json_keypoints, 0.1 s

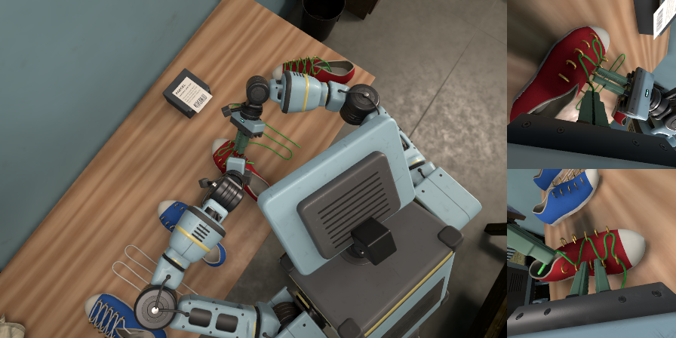R 556 30 72, -36 66 -66, 90 6 -43, 12. L 505 59 122, 33 -50 -80, 56 -58 59, 2. Base. Camera 321 182 1175, 14 -13 -98, -64 -77 1
{"right": {"points": [599.2, -49.1, 151.2, 541.7, 29.4, 79.2, 570.3, 31.2, 65.4]}, "left": {"points": [465.7, 119.1, 218.0, 511.3, 52.6, 128.5, 499.2, 65.2, 115.6]}, "base": [0.0, 0.0, 0.000]}

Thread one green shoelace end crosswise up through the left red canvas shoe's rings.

{"right": {"points": [599.1, -49.2, 151.3, 546.7, 29.6, 76.8, 565.1, 30.8, 68.0]}, "left": {"points": [465.7, 119.2, 218.2, 510.8, 53.0, 128.3, 499.4, 64.8, 116.2]}, "base": [0.0, -0.2, 0.000]}
